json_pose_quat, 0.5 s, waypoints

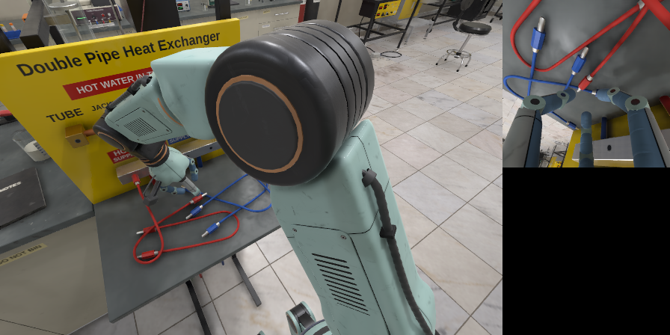R 459 112 984, 4 -32 -95, 97 24 -4, 38, tips 0 -27 147, 24 14 147, -23 14 146. Base. Head -31 46. Camera 44 169 1462, 59 -36 -72, -52 -86 0
{"arm": {"position": [0.459, 0.112, 0.984], "rotation": [0.113, 0.606, 0.779, -0.114], "gripper": 0.038, "thumb": [0.000, -0.027, 0.147], "index": [0.024, 0.014, 0.147], "middle": [-0.023, 0.014, 0.146]}, "base": [0.000, 0.000, 0.000], "head": [-0.545, 0.810]}

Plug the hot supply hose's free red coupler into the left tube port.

{"arm": {"position": [0.457, 0.113, 0.940], "rotation": [0.073, 0.625, 0.759, -0.168], "index": [0.024, 0.014, 0.146], "middle": [-0.024, 0.014, 0.146]}}
